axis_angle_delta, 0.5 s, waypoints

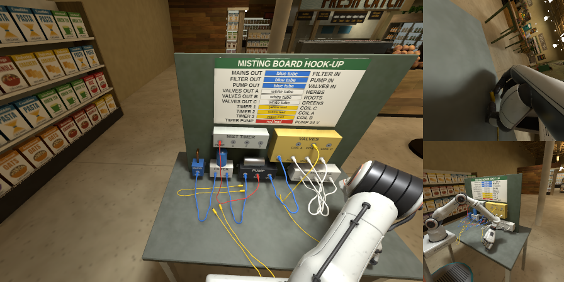R 314 -429 782, -20 36 -91, -87 -49 0, 12, tips 24 43 155, 24 92 156, 9 62 100, -14 57 86, -31 57 79. Base. Camera 28 158 1584, 81 3 -59, 4 -100 0

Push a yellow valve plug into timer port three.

position: 0.1 0.0 0.0; gripper: 0.5; thumb: 0.1 0.7 -0.2; index: 0.1 -0.4 -0.2; middle: 0.0 -0.1 0.2; ring: 0.0 0.1 0.5; little: 0.1 -0.1 0.4
base: 0.0 0.0 0.0
